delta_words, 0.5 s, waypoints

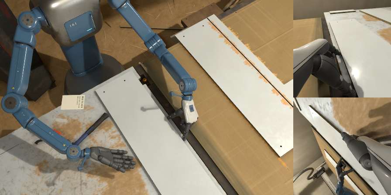R -191 1607 511, 89 -37 28, 44 86 -25, 42, tips 79 148 105, 38 204 138, 6 218 145, -25 206 138, -57 175 121. L 105 1747 693, -46 84 -28, -53 -1 85, 100, tips 21 16 175, 22 -148 176, 9 -62 106, -14 -57 94, -30 -55 85. Camera 1768, -4 89 46, 100 5 0

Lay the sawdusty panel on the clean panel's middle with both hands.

R up 50 close 1t500500500i500500500m500499500r500500500l500500500 L up 51 away 1 tipaway 0 close 1t501499501i500500500m500500500r500500500l500500500
